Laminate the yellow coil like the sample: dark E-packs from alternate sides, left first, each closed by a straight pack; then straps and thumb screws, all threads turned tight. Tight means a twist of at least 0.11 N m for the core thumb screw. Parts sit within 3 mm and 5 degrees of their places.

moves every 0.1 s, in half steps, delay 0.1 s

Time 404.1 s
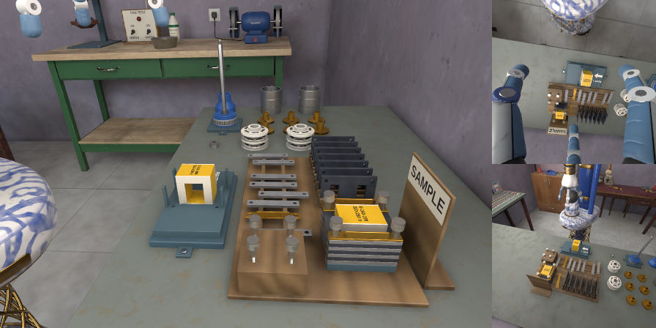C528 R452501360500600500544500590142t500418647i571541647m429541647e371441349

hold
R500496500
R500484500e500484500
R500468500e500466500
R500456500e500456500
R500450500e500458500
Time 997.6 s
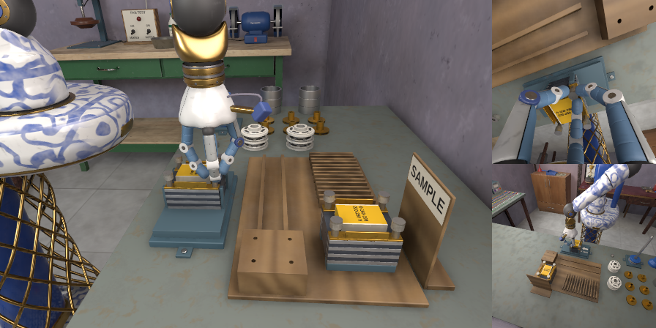C528 R482561368500600500424500435015t500482645i514503644m491511645e456449427

R502500501500402500500t500502500
R500500500499390497500e488474474
R500498500499394497500i499499499
R499498502500414500500m503498498
R500500500500438500500t500500501i502506502m495499502
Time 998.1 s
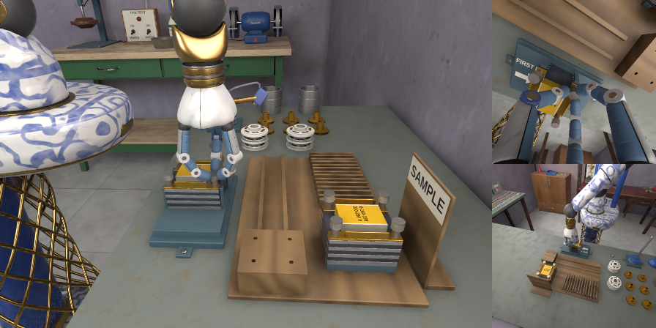C528 R483561368500600500498500400014t500484645i515503644m490509644e454444421

R502502501500466500500t500502501m494500502
Ri502506502
R500502500t500499500i500502501m499500501
R498502499500504500500t500512494i483491491m517491491
R499502497t500524485i469482477m531482477
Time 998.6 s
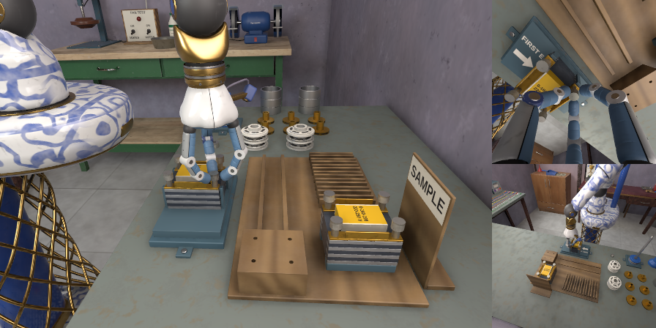C528 R483561368500600499526500404018t500485646i516509646m485508646e453442419

R501500494500504500500t500532477i463479465m537479464
R503498492500504500500i466481468m535480467
R503498492500504500500
R503498492i467482470
Rm534481468
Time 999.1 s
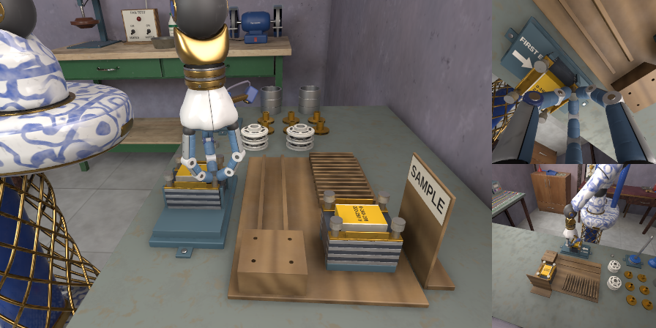C528 R483562368499600500523500403008t500487645i511505644m490505644e453443418

Rt500530478
R503498492498502499500
R503498492498506499500
R501498491498528499500
R500498493500552500500
R500498493500562500500
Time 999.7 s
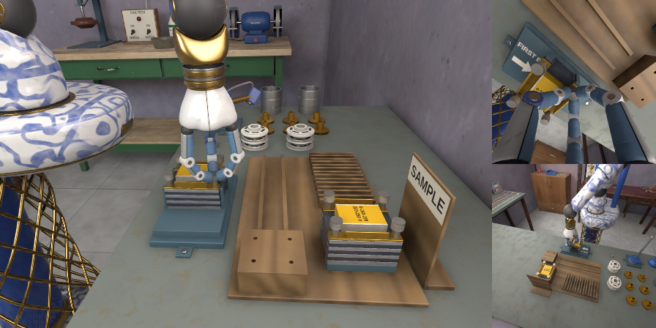C528 R482562368499600500504500400009t500487645i513503644m492506643e454444420

R500498493498560499500i464485469m530479469e508516521
R500498493498538499500
R503498492i461489468m526477471
hold
Ri461490469m525475472
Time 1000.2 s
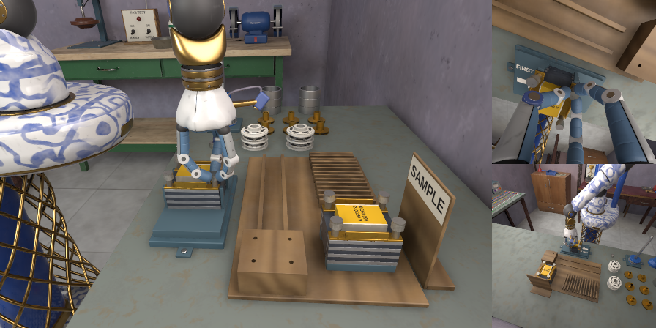C528 R482562368500600501476501403009t500486645i514500644m494508643e455446422

R503498492497506501500
R501498491497524501500i461491469m524474472
R498498492500544500500
R497498493500554500500t501530478i462493470m524473471
R497498493499552502500t501530478i462495471m523472472
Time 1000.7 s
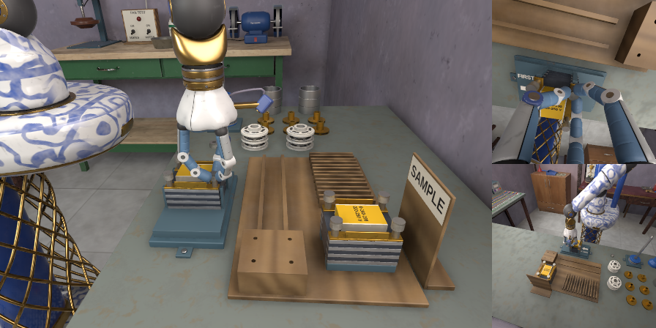C528 R482562368500600501451501413009t500486645i514499643m495509643e456447424

R497498493497532501500t501530479i462496472m522471472
Rt501530479m521470472
Rt501530479i461497472m521469472
R498498492500504500500t501530479i461498472
Rt502530478m520468471
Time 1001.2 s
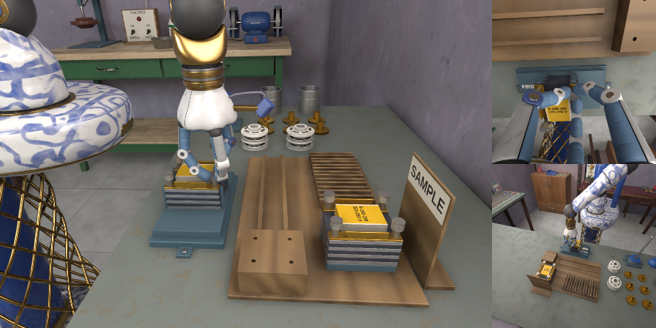C528 R482562368500600501440500420009t500486645i514499643m495509643e456448425

Rt501523485i468497479m519474478
Rt500509496i490498495m507492495
Rt500499500i501500500m501500500
Ri501501501m499500500
R497498493t500500499i501503500m498501500
Rt500500499i502503500m498501500
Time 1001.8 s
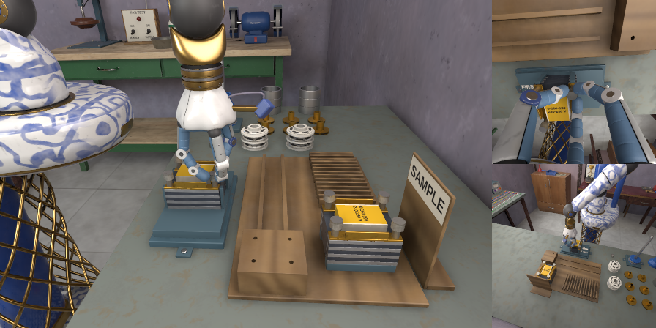C528 R482562367500600500439500421014t500481646i515499644m494510644e456448425

Rt500498499i505505501m493503501
Rt500496499i505508502m490502502
Rt500496500i503508502m490501502
Rt500496500i502507502m492500502
Rt500499501i501505501
